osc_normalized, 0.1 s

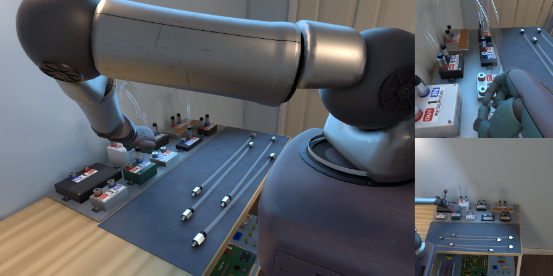R 660 -169 90, 55 -22 -81, -37 -93 0, 0, tips 19 36 103, 19 55 105, 7 44 71, -10 40 63, -21 39 57. Base. Camera 81 360 451, 46 -79 -40, -87 -49 -3

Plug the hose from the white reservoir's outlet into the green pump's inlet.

[0.002, 0.003, -0.016, 0.000, 0.000, 0.000, 1.00, 0.000, 0.000, 0.000, 0.000, 0.000, 0.000, 0.000, 0.000, 0.000, 0.000, 0.000, 0.000, 0.000, 0.007, -0.011, 0.000, 0.000, 0.000]
